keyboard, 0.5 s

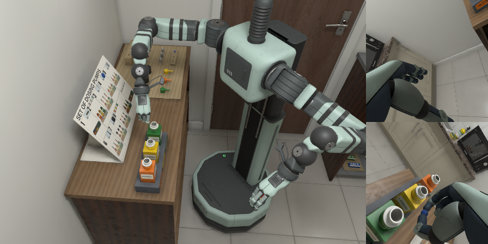R -143 878 833, 0 100 0, 9 0 -100, 3, tips 14 27 91, 16 47 91, 6 37 54, -8 36 48. L 265 875 491, -1 100 -1, 87 1 50, 81, tips 13 10 103, 18 -89 104, 3 -89 105, -11 -90 102. Base. Camera 1067, 0 73 69, 100 0 0

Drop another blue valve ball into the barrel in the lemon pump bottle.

R> d13 f20 s78 q3 x2 L> s1
